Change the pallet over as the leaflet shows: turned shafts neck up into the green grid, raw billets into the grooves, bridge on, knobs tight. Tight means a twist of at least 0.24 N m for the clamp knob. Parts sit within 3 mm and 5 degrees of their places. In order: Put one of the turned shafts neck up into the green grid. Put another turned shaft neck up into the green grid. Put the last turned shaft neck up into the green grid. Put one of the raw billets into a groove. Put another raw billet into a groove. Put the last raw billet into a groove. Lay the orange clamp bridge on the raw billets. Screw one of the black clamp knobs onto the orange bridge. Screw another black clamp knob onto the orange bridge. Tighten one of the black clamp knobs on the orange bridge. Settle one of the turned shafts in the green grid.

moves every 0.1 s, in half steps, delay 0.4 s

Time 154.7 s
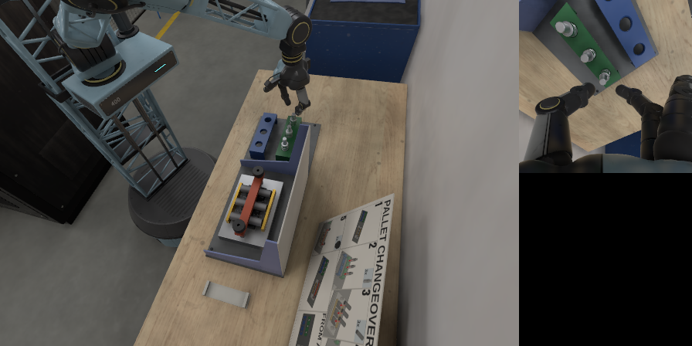C556 R510676435500600499445501584035t500470676i530619662m500528678r470622660e422546392

R498520500e505512494
R500528500e509516493
R500530500500500498500e510516495
R498528500
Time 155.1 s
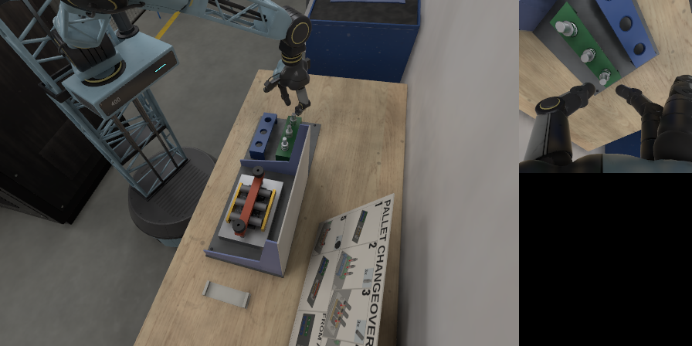C556 R510676435501600499445501584035t500470676i530619662m500528678r470622660e421546392

R498522500
R500516500
R500514500
hold
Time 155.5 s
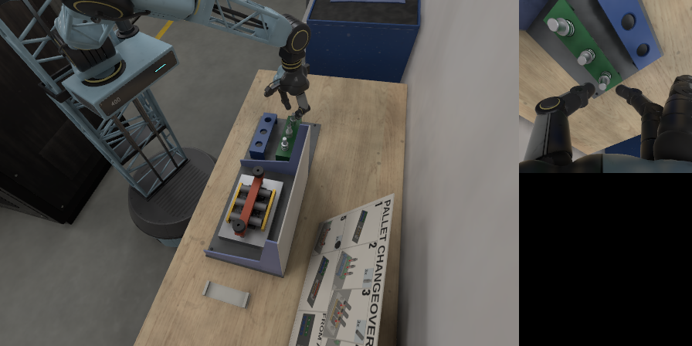C556 R510682435501600499445501584035t500470676i530619662m500528678r470622660e423549391

hold
R500500500
hold
Rt500501500m500498500r500503497
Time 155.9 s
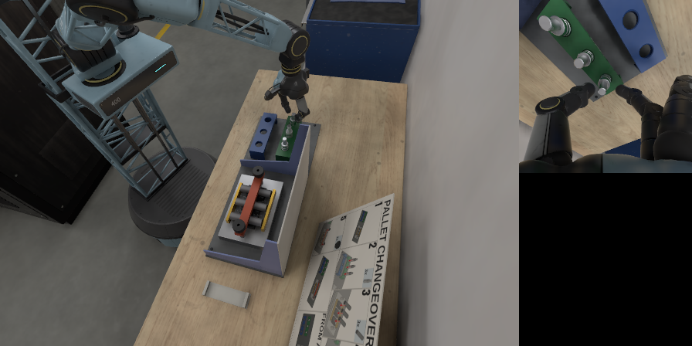C556 R510686435501600499445501584035t500470676i530619662m500528678r470622660e425551391

Rt500505500m500494500
R498502500t500508500m500491500
Rt500510500m500494500
R500500500t500504500m500494500
Rt500505500m500495500
Rt500503499i500505495m500494498r500503497
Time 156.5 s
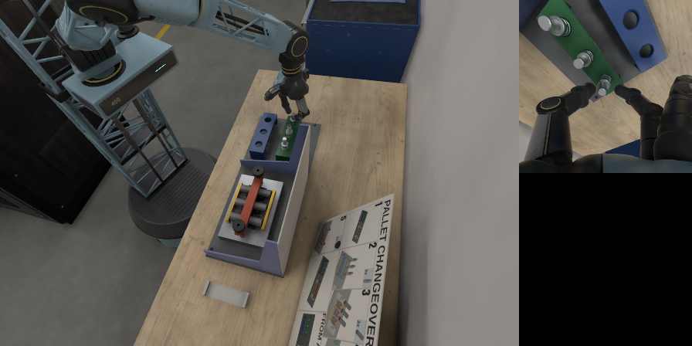C556 R510686435501600499445501584029t500472676i530619662m500525678r470621660e425551391

Rt500510497i500503498m500485494r500501499
Rt500502500i500506495m500499500r500504496
Rt500503499i500505496m500496499r500504497
Rt500506498i500499501m500490496r500500499
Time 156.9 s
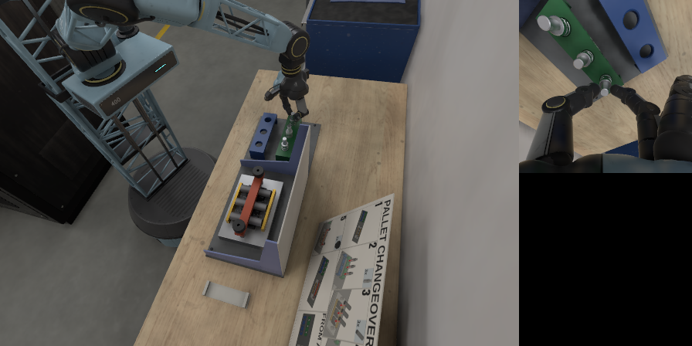C556 R510686435501600499445501584015t500479676i530619662m500517678r470621660e425551391

Rt500508497i500492506m500487495r500495504
Rt500506498i500492507m500489496r500492506
Ri500492506m500490497r500492506
Rt500505498i500492506m500492497r500492506
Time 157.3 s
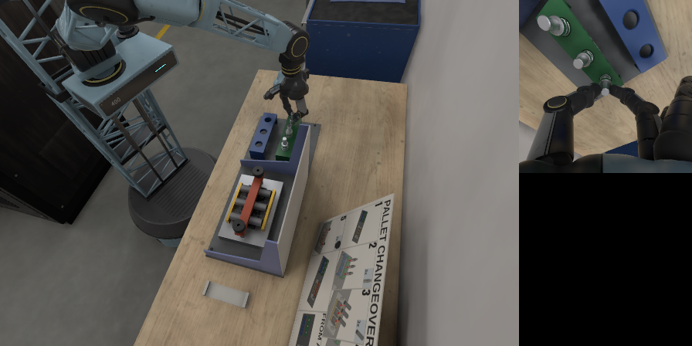C556 R510686435501600499445501584011t500481675i530623658m500516678r470621660e425551391

Ri500492505m500493497r500492505
Rt500504499i500493505m500494498r500492505
Rt500502499i500497502m500496498r500497502
Rt500501500i500502499m500498500r500503499
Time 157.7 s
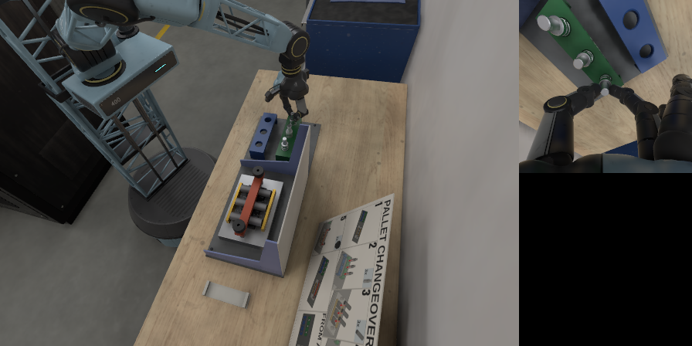C556 R510686435501600499445501584010t500481675i530614666m500515677r470613667e425551391

Rt500499500i500504497m500499500r500505497
Rm500501500
Rt500499500
Rt500499500m500501500
Rt500497500m500503500
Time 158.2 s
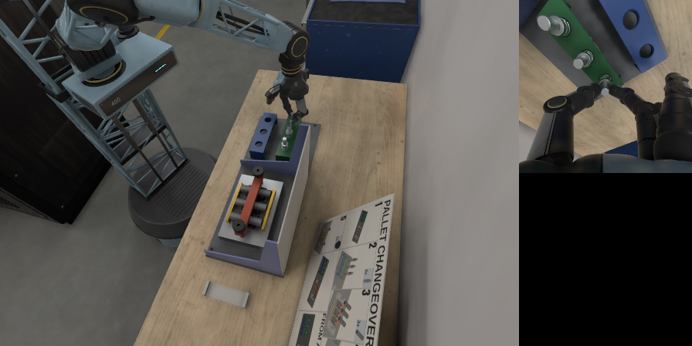C556 R510686435501600499445501584011t500481675i530607671m500515678r470607671e425551391

Rt500493500i500505497m500508500r500505496
Rt500490500i500509493m500511500r500509493
Rt500488500i500510492m500512500r500511492
Rt500488500i500508493m500512500r500509493
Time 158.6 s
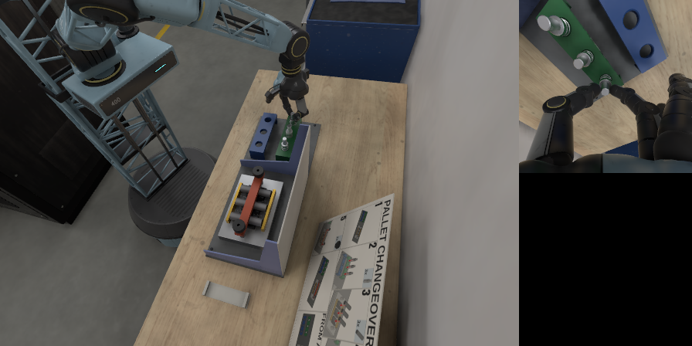C556 R510686435501600499445501584014t500479676i530611668m500517678r470610669e425551391

Rt500492500i500505495r500506495
Ri500503497
Ri500502498r500501499
hold
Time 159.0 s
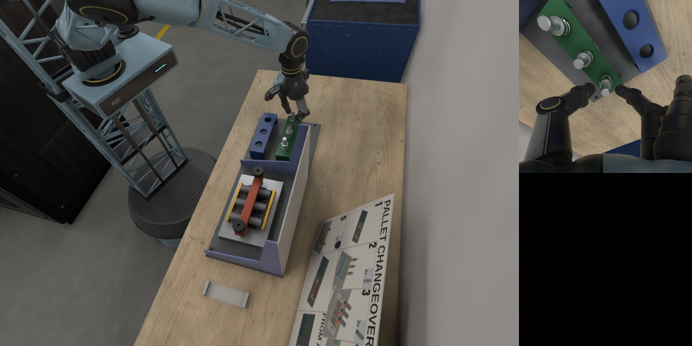C556 R510686435501600499445501584037t500468676i530620661m500529678r470620661e425551391

Rr500502498
hold
Ri500501500
R500496500r500503497
R498482500
R498462500
R494440503
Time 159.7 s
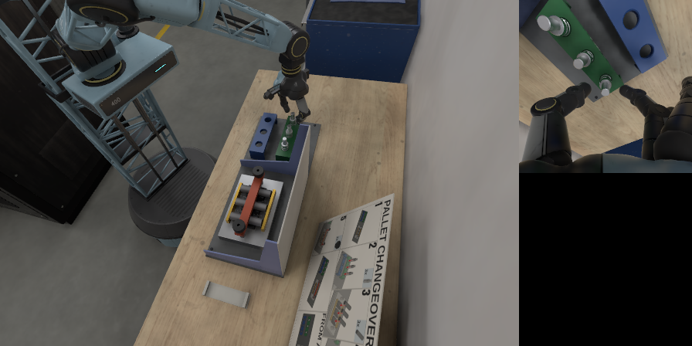C556 R510686435501600499445501584049t500462676i530624657m500535678r470622659e425551391

R486428505
R473434508
R459442512
R445444517
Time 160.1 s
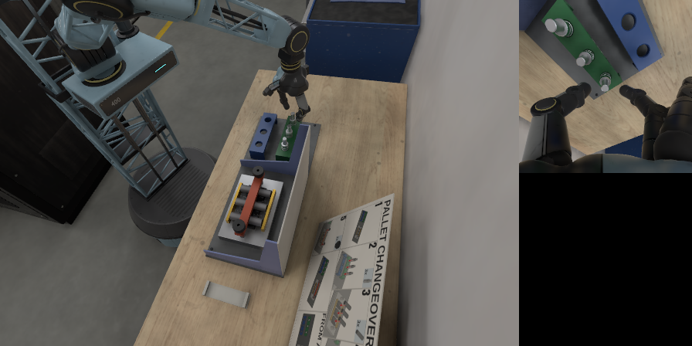C556 R510681435502600499445502584050t500462676i530625657m500535678r470622659e423549391

R437444519500502502500
R447454519
R467472511
R486488503
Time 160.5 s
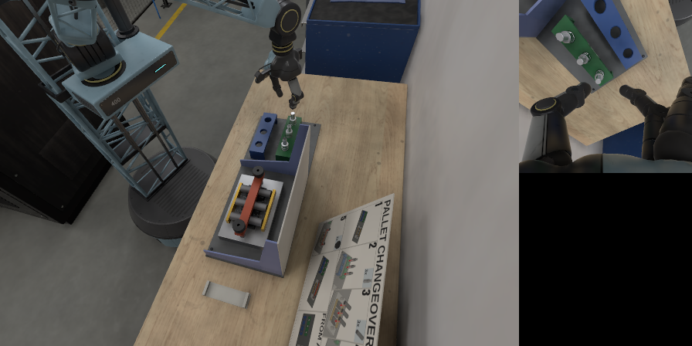C556 R503667437502600499445502584050t500462676i530625657m500535678r470622659e415540393

hold
hold
hold
hold
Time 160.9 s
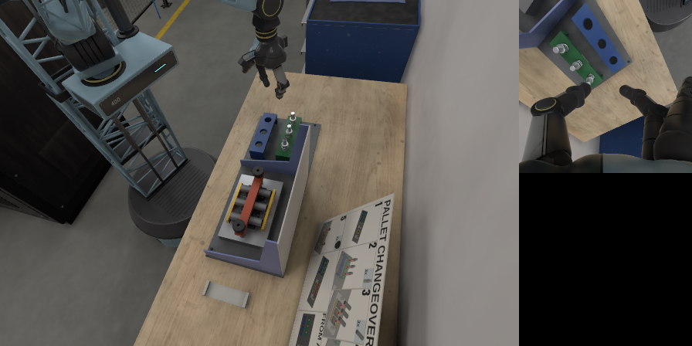C556 R494659440502600499446502584050t500462676i530625657m500535678r470622659e405530396

R498500500
hold
hold
hold
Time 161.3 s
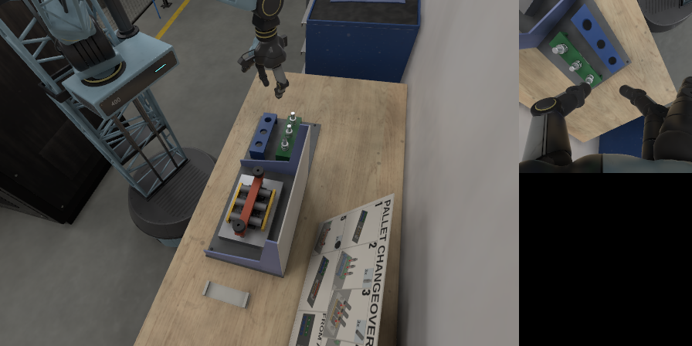C556 R494659440501600499446501584050t500462676i530625657m500535678r470622659e405530396

hold
hold
hold
hold
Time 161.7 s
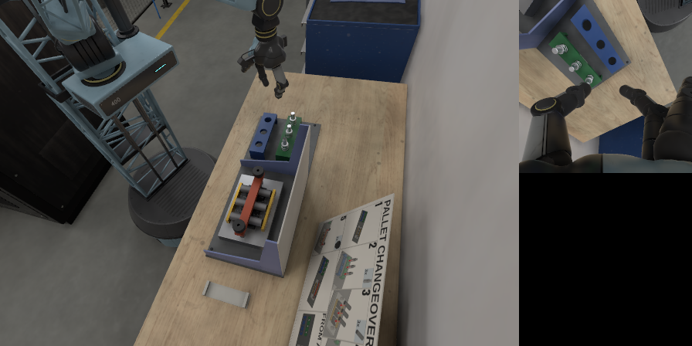C556 R493659440501600499446501584050t500462676i530625657m500535678r470622659e404530396

hold
hold
hold
hold
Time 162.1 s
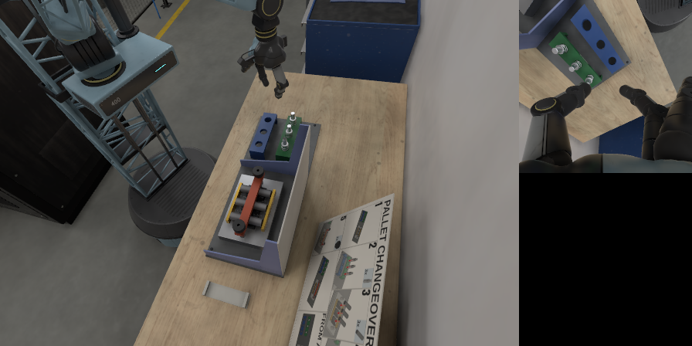C556 R493659440501600499446501584050t500462676i530625657m500535678r470622659e404530396

done
